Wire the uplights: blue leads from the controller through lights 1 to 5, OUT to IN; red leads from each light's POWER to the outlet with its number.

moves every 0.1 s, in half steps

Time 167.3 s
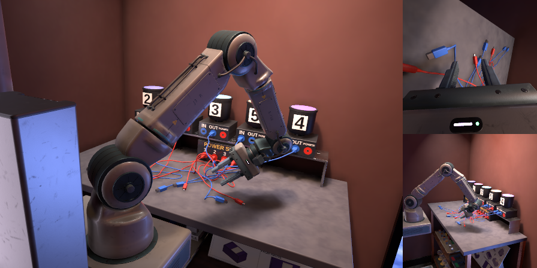C518 R522604467423563502437423509043e522504429

R464496517490476467500
R468498516488474462500
R471502515488472460500
R474502516489470459500
R476504515489468457500
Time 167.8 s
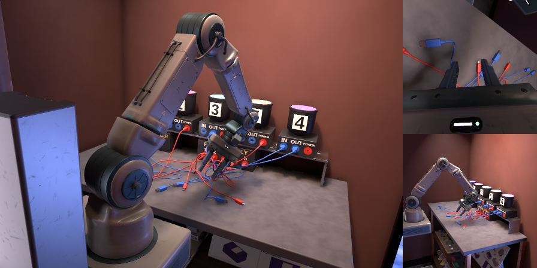C518 R514604472453585478413451496043e504494435

R476504515487470458500
R476504517487470458500
R477506519489470457500
R475508518489470459500
R469510520488472462500
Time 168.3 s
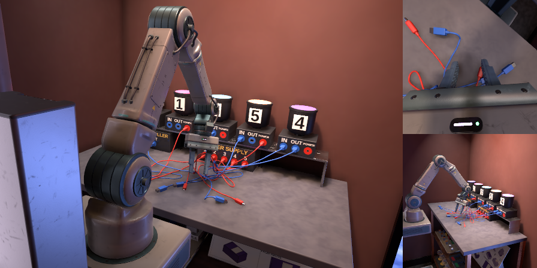C518 R507606476498592460405486474043e485491442

R463514526489474464500
R457518528492480473500e455516535
R455520527495490487500
R467516520499498496500
R483508511
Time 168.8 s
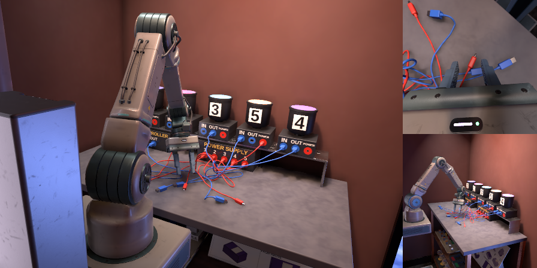C518 R497610483518588456407500463043e475495450

hold
hold
hold
R503524490
R504548482501502502500
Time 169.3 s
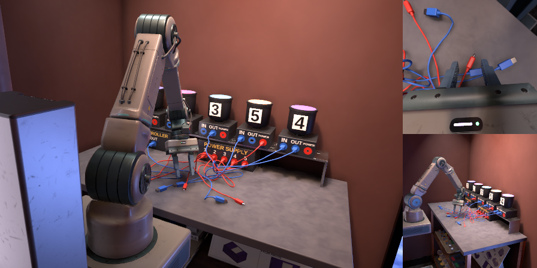C518 R497614482517588456407500463043e475496451

R504556482
R502550489
R501532496
R502514499
R502506499
